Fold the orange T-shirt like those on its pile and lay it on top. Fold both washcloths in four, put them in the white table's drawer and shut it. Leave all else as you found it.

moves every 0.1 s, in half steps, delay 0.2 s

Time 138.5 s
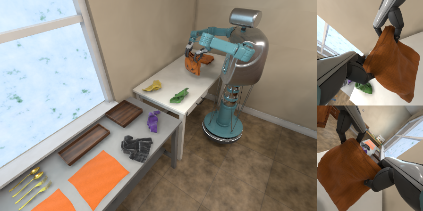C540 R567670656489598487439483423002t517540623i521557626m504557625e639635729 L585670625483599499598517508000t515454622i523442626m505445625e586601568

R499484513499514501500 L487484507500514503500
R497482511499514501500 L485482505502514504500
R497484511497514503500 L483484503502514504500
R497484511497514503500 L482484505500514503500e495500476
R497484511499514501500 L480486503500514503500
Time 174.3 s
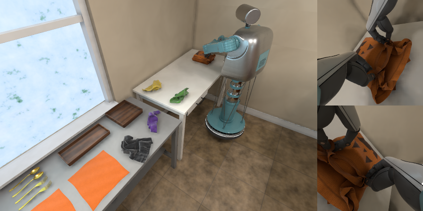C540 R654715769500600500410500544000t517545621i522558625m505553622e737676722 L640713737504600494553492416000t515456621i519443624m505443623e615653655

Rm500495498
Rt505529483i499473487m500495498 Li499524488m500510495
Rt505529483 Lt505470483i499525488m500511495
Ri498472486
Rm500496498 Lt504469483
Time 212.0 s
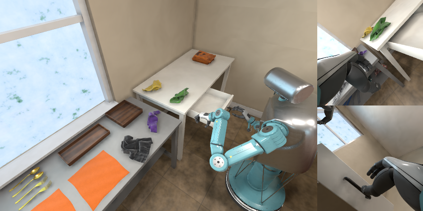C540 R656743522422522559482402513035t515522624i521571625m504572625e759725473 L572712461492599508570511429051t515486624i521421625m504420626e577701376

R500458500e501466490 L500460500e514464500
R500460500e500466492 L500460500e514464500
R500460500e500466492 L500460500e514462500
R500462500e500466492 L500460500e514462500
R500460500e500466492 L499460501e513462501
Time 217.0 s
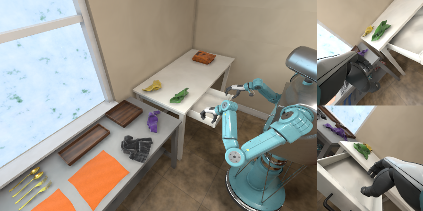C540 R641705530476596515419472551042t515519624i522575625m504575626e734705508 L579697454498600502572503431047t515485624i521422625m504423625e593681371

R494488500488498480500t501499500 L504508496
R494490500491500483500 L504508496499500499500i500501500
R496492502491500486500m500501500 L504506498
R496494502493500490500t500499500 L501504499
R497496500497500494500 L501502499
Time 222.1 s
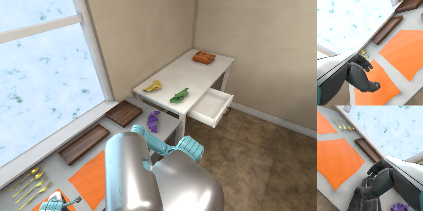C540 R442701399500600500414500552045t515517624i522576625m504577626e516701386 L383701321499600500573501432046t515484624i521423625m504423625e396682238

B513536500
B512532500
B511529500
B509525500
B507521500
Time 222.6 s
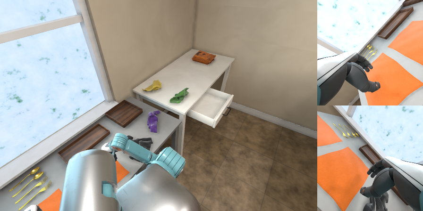C540 R423701386500600500414500552045t515517624i522576625m504577626e497701373 L364701309499600500573501432046t515484624i521423625m504423625e377682225

B506517500
B505513500
B504509500
B502505500
hold
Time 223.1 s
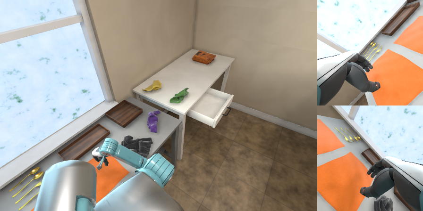C540 R413701379500600500414500552045t515517624i522576625m504577626e487701366 L354701302499600500573501432046t515484624i521423625m504423625e367682219

hold
hold
hold
hold
R500510500e499510501 L500510500e506520506
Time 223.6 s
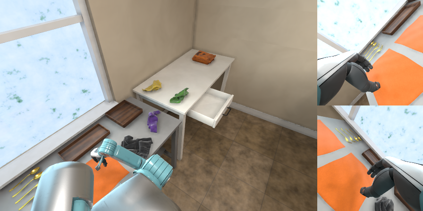C540 R412701379500600500414500552045t515517624i522576625m504577626e486701366 L353701302499600500573501432046t515484624i521423625m504423625e366682218

R500528500e499526504 L500528500e510548510
R499544501e497542506 L499544501e512566514
R499544501e496546507 L499544501e507568515
R500534500e495538509 L500534500e507558515
R501516499e496522507 L501516499e510540512
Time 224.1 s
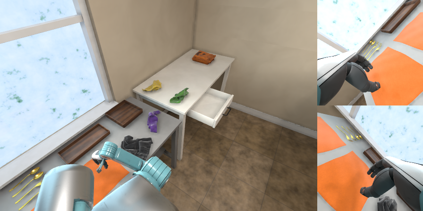C540 R412708379500600500414500552045t515517624i522576625m504577626e486706366 L353708302500600500573500432046t515484624i521423625m504423625e368691219

L501502499e510518510
hold
hold
hold
R499500501t500501500m500499500 L499502501m500501500
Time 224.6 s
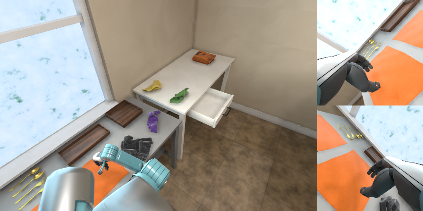C540 R412711379500600500414500552045t515517624i522576625m504577626e486712367 L353710302499600500573501432046t515484624i521423625m504423625e370700222

R499500504 L499502507t500497500i500502500
R496502510 L500502517t500492499i500505499m500503499
R491506519t500505500i499497500m500498500 L499506530t500498500i500501500m500501500
R486508526t500502500i500498500 L498508542t500493499i500504499m500504499
R484510534t500504500i500497500m500498500 L500510555t500502500i500499500m500501500
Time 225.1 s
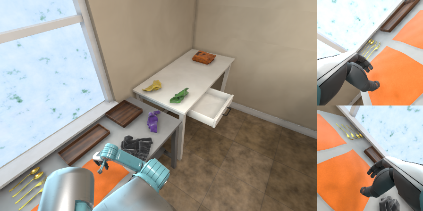C540 R411711380500600500414500552043t515518624i522576625m504576626e486711368 L353711304499600500573501432039t515479624i521426625m504425625e370700224

R480512542t500499500i500500501 L500512566t500501500i500500501m500501500
R476514546500502500500t499500500i500499500 L498514575
R474514550m500499500 L498514581t500500501i500501500m500501500
R473516552t500501500 L498516586500502500500t500496500i500503499
R473518554 L499518591t500499500i500502500
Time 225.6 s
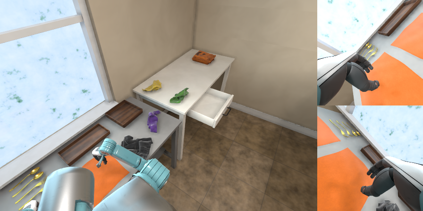C540 R406714391501600500415501552038t515520624i521573626m504574626e484710371 L352714321499600500573500432038t515480624i521426626m504426625e370701238

R473518554t501505499i500497499m500498499 L499520591t500496499i500503500m500501500
R472518556t500502500i500498500m500498500 L499520591t500492498i500506499m500503499
R472520553501502501500t500505499i500497499m500498499 L499520588t500499500i500501500m500500501
R474520550t500500501i500500501m500498500 L498520584t500496500i500503500m500501500
R477520544t500503500i500498500 L499520576501500499500t500504502i500498501m500501501
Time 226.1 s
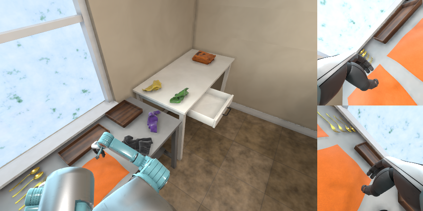C540 R399719406501600500415501553033t515523624i521571625m504572625e480706375 L352719345499600499572500431028t515473623i521432625m504429624e373699259

R478520540t501509498i500494499m500497499 L500520569t500499500i500501500m500502500
R481520534t500502500i500499500m500500501 L501522559t500502500i500499500m500502500
R484520529t500497501m500500501 L501522551t500501500e502476535
R486522523 L500522541e494472527
R488524519 L499522535e496472524
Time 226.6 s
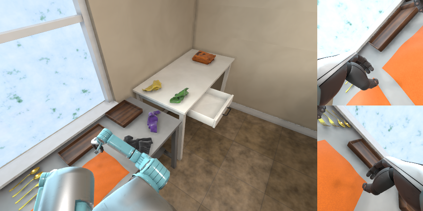C540 R393725417500600500415500553025t516529624i521567625m504569625e475703378 L352725364500600499572499431028t515474624i521431625m504430625e378693275

R489524517 L502526532e501476523
R490528516 L502530530e503478523
R490530516 L502530530e506478525
R492530514 L502528527e509476525
R493526513 L503526523e509478522
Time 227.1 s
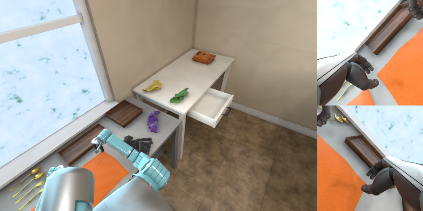C540 R390732422500600500415500553030t515525625i521569625m504570626e473702378 L352732373500600499573499431030t515476624i521431625m504431625e377686283

R493522510 L500522517e509480520
R494518506 L500516514e509484514
R497512503 L500512508e506490511
Le503496506
hold
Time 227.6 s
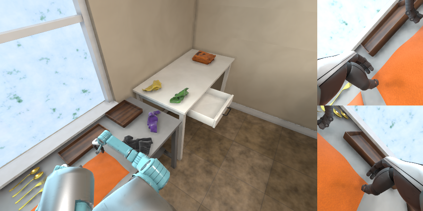C540 R388738424500600500415500553030t515524625i521569625m504570626e471702378 L353738378500600500573500431030t515476624i521431625m504431625e380680289

R500500500
hold
hold
R500504500 L500504500
R500506500 L500506500
R500512500 L500510500e500494503
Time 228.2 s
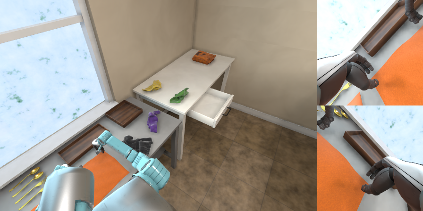C540 R388738425500600500415500553030t515524625i521569625m504570626e471702378 L353738378500600500573500431030t515476624i521431625m504431625e380679290

R500514500 L500514500e499492504
R500516500 L500516500e502496504
R500516500 L500516500e504498504
R500512500 L499512501e503496503
R500508500 L500508500e500496503
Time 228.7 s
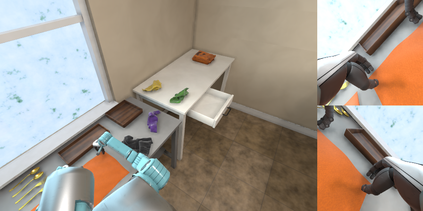C540 R388742425500600500415500553030t515524625i521569625m504570626e471702377 L353742378500600500573500431030t515476624i521431625m504431625e381679290

L500504500
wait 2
Rt500502499i500499500m500498499 Lt500498500i500501500m500502500
Lt500492498i500504499m500503499
Lt501483496i500510498m500505499
Lt502479494i500513497m500506498
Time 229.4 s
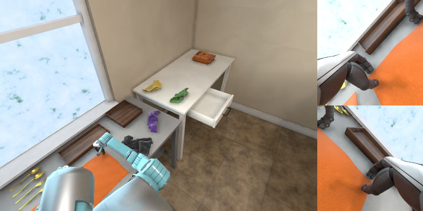C540 R388743424500600500415500553030t515525625i521569625m504569625e471702377 L353743379500600500573500431029t515476624i521431625m504431625e381678291

Rt500506499i500496499m500499500 Lt500506502i500497501m500499501
Rt500511497i500493498m500497499
R501500499t501516495i499490497m500495498 Lt499513503i500493502m500498501
R501500499t502519494i499488497m500493498 L501502499t499505501m500499501e494496497
R503500500t499492503i500504502m500501501 L503502497t499500500i500501500m500502500e491494497
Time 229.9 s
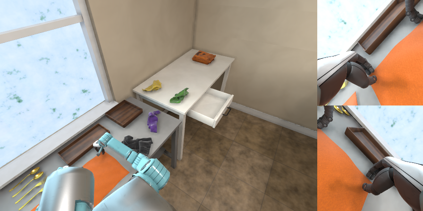C540 R388743424500600500415500553019t516531623i521565624m504567625e471702377 L353743379500600500572500431018t516468623i521436624m504434625e381678291

R504500498t499490504i500506502m500502502 L503502497t500495500i500502500m500501500e493496496
Rt500498501i500500501m500499500 L503502497t501485496i500508498m500504498e493498496
R503502497t500496502i500502501m500501501 L504502496t503474491i500516495m500508497e493500496
R504502496t500505499i500497499m500499499 L504502496t504468484i499521491m500512495e494500494
R504500496t499496502i501501501m500500501 L504500496t503476487i499517492m500510496
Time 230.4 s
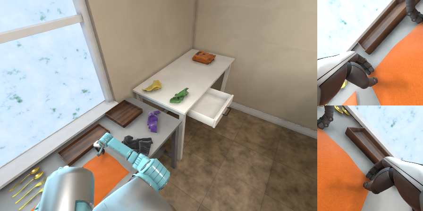C540 R389743424500600500415500553013t516535623i521562624m504564625e472703376 L354743378500600500572500431015t515467623i521437625m504435625e379677290

R504500496t500505499i500497500m500498500 L506500497t503485493i499513495m500506499
R506500497t502518493i500488496m500494498 L504500496t500515507i501497503m500495504
R506500497t504533483i499478490m501488495 L504500496t501508504i501499501m500496503
R504500496t504530483i499480490m501488495 L503500497t500512505i501496502m500497503
R503500497t504521489i498484493m500493498 L504502498t500504502i501501501m500502501
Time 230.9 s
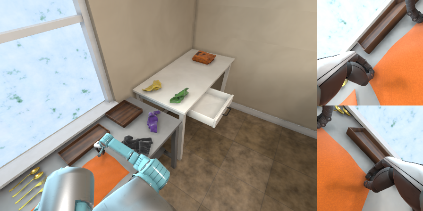C540 R390743423500600500415500553003t516541622i521557624m504561624e473704376 L355743377500600500572500431000t515452619i520443624m504445622e378677289

R503500497t500487507i498502503m499503504 L504500498t500495499i500503499m500501499
Rm500502504 L503502497t502480492i500512495m500505497
Rt501499502i498497499m500500501 L501502499t503473488i499517493m501508496
Rt501494502i500501500m500499500 Lt502483492i499511495m500505498
Rt500500501i500498500m500497500 Lt500509504i500497502m500497503
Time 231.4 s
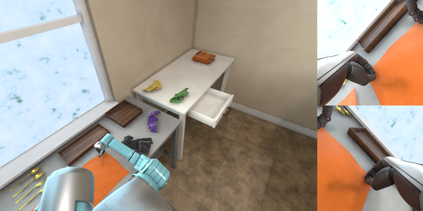C540 R391743422500600500415500553000t514543623i521555625m504556625e474704376 L356743376500600500573500431000t516456622i521446623m504444623e377678288

R500500500t500501501m500496501 L500500500t500506504i500500502m500500503
Ri500496500m500496500 Lt500504503i501500502m500501502
Rt500504498i500497499m500499499 Li500503501m500504501
Rt502517493i499489495m500495497 Lt501494498i500504499m500503499
Rt503522491i499486494m500494497 Lt503478490i499514493m500507496
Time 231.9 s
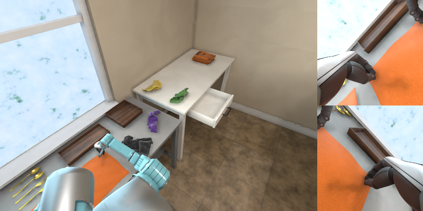C540 R391743422500600500415500553000t515542625i521554625m504552625e474704376 L356743376500600500572500431000t514458624i521446626m504446625e377678288

Rt502512496i499492497m500497499 Lt505464481i498524487m501512493
R501500499t501502499i499498499m500500501 Lt506463478i497525486m501512493
Rt501500500i499499500m500501501
hold
hold
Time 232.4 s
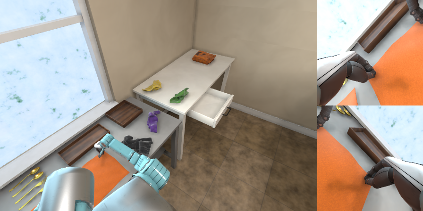C540 R391743422500600500415500553000t514545624i521553625m504551625e474704376 L356743376500600500572500431000t514452622i522449625m506449625e377678288

Rm501500499 Lt507468480
Lt506471482i498522488m500511494
Lt504478487i499517492m500508496
Lt503485492i500511495m500505498
Rt500502499 Lt503493495i502507497m501502499
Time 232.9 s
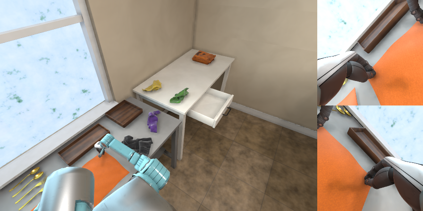C540 R391743422500600500415500553000t515543624i522553626m504552624e475704376 L356743376500600500573500431000t512451622i521449625m503449625e377678288

Lt502500499i503502500m500499500
Lt500505500i500498501m500498501
Li500498501
hold
Li500498501
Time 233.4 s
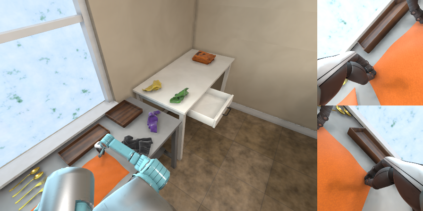C540 R391743422500600500415500553000t514543624i522553626m505552624e474704376 L356743376500600500572500431000t513455622i523449625m503448625e377678288

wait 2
Rt501503499
Lt501499500m500500501
Li500499500
hold
Lm500499500
R500498500 L501500499m500499500
R503492500 L503494497
R504484498 L503486497501500501500m500501500
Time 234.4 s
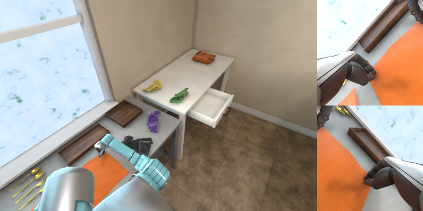C540 R391743422500600500415500553000t515543624i522553626m505552624e474704376 L356743376500600500572500431000t513456622i523448626m503448625e377678288

R506478497501500501500 L504478496
R507476496 L507474496501500501500t501499501i499501500
R508472494500500503500 L508472494503500503500
R510470493502500504500 L510470493503500503500m501501499
R511470491 L511470491t501498500
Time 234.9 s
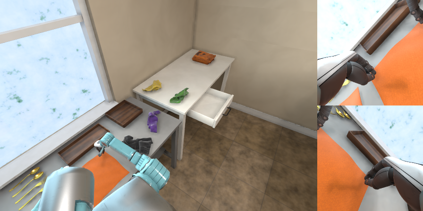C540 R392738421499600501415499553000t515543624i522553626m505552624e476705376 L357738375499600501573502431000t513456622i522448626m503448626e374677286

R511474491501500501500 L510472493501500501500
R511476491502500504500 L511476491503500503500
R512478490502500504500 L514478488504500504500
R517480488503500506500 L518480487504500504500i500502499
R521480484503500506500 L521480484504500504500
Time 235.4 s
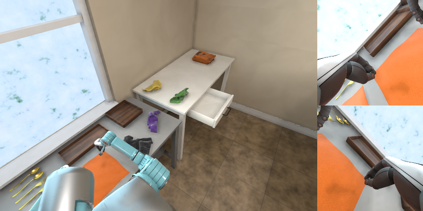C540 R395730419496600503415495553000t515543624i522553626m505552624e480705376 L360731373496600504572505431000t513455623i522447626m504448626e370676282

R528480480504500507500 L526480481504500507500e485496483
R531478477504500507500 L531480477504500507500
R532480475506500508500 L532480475506500506500
R532482475506500508500 L533482474507500507500
R533482474506500508500 L533482474506500508500
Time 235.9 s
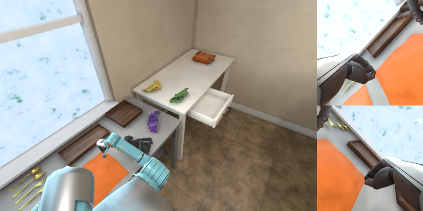C540 R402725414489599507416487553000t515543624i522553626m505552624e488708374 L367725368491599509572513432000t513455623i522447626m504448626e366676277

R532484475504500507500 L532484475504500507500
R531486477504500507500 L529486478506500506500
R526488481503500506500 L525488480506500506500
R522490482503500506500 L522490482504500504500
R514492488502500504500 L517494488503500503500
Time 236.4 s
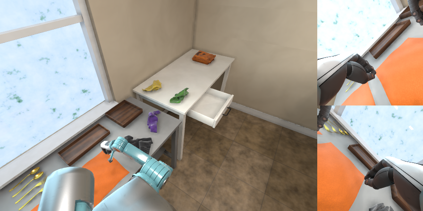C540 R410720407482598512417478552000t515543624i522553626m505552624e499711369 L375720362485598515571522433000t513455623i522447626m504448626e364678273

R510496493 L510496493e497496500
R506498497501500501500
R501500499
R500500500500500500500
hold
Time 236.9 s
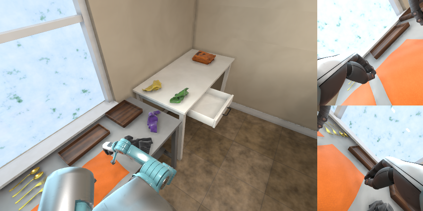C540 R413719405479597513418475552000t515543624i522553626m505552624e504712367 L378719359483597517570524433000t513455623i522447626m504448626e364679272

R499502501 Lt501499499
R494504503499500499500t500500499i500500499m500501500 L497502503t500502500i500499500m500500499
R492506506497500497500t500497501i500502500m500502501 L492506506499500499500t500505501i500498501m500499500
R485510510497500494500t500490501i500507500m500508501 L483512512496500496500t500512501i501492501m500493500
R476514516496500493500t501494501i499503500m500504501 L478514518494500494500t500507501i500497500m500497500
R471518522494500492500t501491500i500507500m500508500 L474518522493500493500t500509500i499493499m500493500
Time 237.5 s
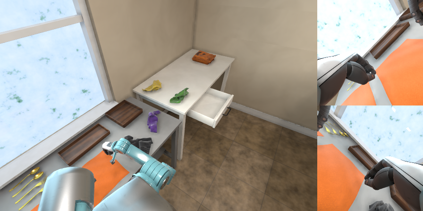C540 R412719406480597512418477552000t515542624i522554625m505553625e503711367 L377720360483597516570524433000t513457623i522446626m504447625e364679272

R468522525494500489500t500498500i500502500m500502500 L468522525491500492500t501503500i499498499m500498500
R464526526493500487500t500494500i500507500m500507500 L464526526491500489500t501507500i499493500m500493500
R462526528494500489500t500498500i500502500m500502500 L462526528491500489500t501503500i500497500m500497500
R462528528494500489500t500493500i500507500m500507500 L461528529490500490500t501507501i499493500m500492500e512488522
R462530528493500490500t500498500i500502500m500502500 L464528529491500492500t501502501i500498500m500497500e513488527
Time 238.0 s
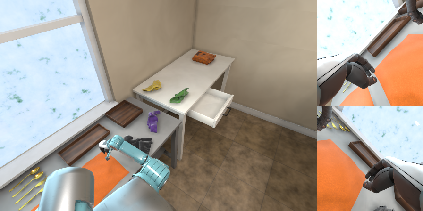C540 R404725411489599507416487553013t515533624i521561625m505561625e492709372 L369725366490599509572513432013t514468624i522439626m504440625e365678275

R465528528494500492500t500493500i500506500m500506500 L464528526494500492500t501507501i500493500m500493500e518492525
R468528525496500493500t500498500i500502500m500502500 L468528525496500493500t500502500i500498500m500498500e520496525
R472526520497500494500t500493500i500507500m500507500 L474526522496500496500t500506500i500494500m500493500
R478526518498500496500t500494500i500506500m500506500 L478526518497500497500t500506500i500495500m500494500
R483522515 L482524513t500505500
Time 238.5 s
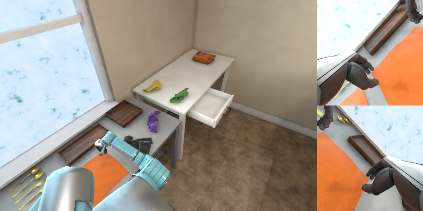C540 R395732419498600501415498553028t515526624i521568625m504568625e479705376 L360733373499600501573502431029t515475625i521431626m504431625e370676282

R488522510t500497500 L488524510
R489524509 L490522510
R492524509 L489522509
R493520507 L493520507
R494516506 L494518503
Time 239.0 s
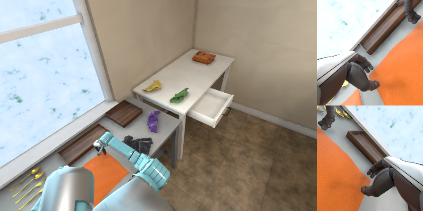C540 R391739422500600500415500553039t515520624i521574625m504574625e474703377 L356739376500600500573500431039t515480624i521426626m504425625e375676287

R497512503 L499514501
R500510500 L500510500
R499508499 L500510500i500499500
R500510500 L500512500
R500512500 L500514500
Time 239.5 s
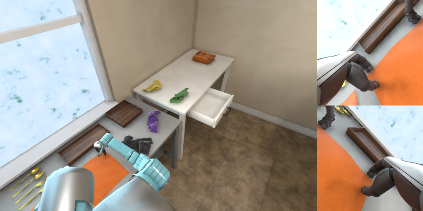C540 R390743423500600500415500553039t515520624i521574625m504574625e473703376 L354743377500600500573500431039t515481624i521427626m504425625e378677289

Rt501500500
L501514499i500498500
Ri500501500 Lt501500500
hold
Rt502500500 Li500498500m501500500
Rm499501500
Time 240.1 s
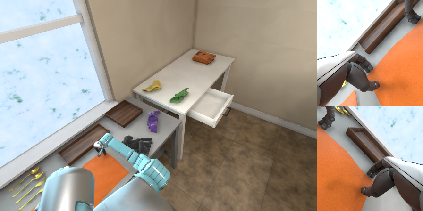C540 R390743423500600500415500553040t514519624i521574625m504574625e473703376 L354743378500600500572500431040t515481624i521426625m504425625e379677290

hold
R501508499t501502500i500499500m500499500 L500510500t501498500i500501500m500502500
Rt501508499i500496499m500497499 Lt501492499i500505499
Rt502516497i499490498m500494499 L501510499t502482497i500511498m500506499
Rt502523495i499486497m500493498 Lt503475494i500515497m500508498
Rt502522494i499486497m500492498 Lt502478494i499513497m500508498
Rt501511497i500493499m500495499 Lt501491497i500506499
R503504497t499484505i501510504m500503503 Lt498517505i500490503m500497503
